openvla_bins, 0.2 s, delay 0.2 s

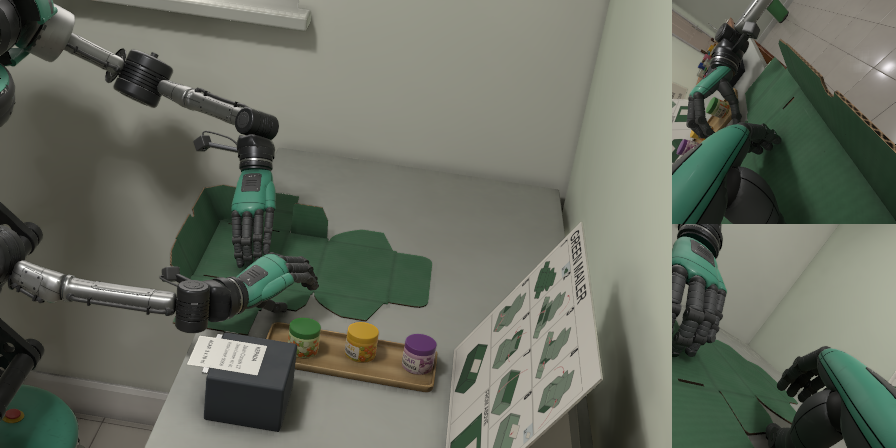R -77 113 1854, 46 41 79, 57 -82 10, 38, tips 13 21 124, 21 74 125, 4 75 125, -12 75 122, -28 77 109. L -156 40 2022, 7 90 43, 11 -43 89, 96, tips 12 15 120, 20 -110 121, 3 -111 122, -12 -112 119, -28 -110 98. Base. Camera 975, 11 -89 -45

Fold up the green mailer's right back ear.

128 124 126 128 128 128 113 128 128 128 128 128 128 128 128 128 128 128 128 128 128 128 128 128 128 128 128 128 255 128 130 127 127 127 128 128 128 128 128 128 128 128 128 128 128 128 128
